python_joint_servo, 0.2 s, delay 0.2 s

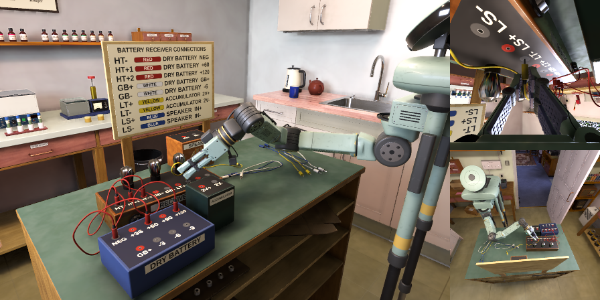R joints -16 84 -64 96 44 -87 52, 609 589 114, 50 57 -65, -75 66 0, 11. Torso joints 606. Base. Camera -72 1071 482, 68 -64 -35, -68 -73 1
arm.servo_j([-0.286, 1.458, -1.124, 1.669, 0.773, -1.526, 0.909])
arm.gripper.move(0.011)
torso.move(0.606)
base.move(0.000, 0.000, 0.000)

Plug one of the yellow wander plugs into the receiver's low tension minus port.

arm.servo_j([-0.401, 1.543, -1.058, 1.396, 1.002, -1.684, 0.772])
arm.gripper.move(0.009)
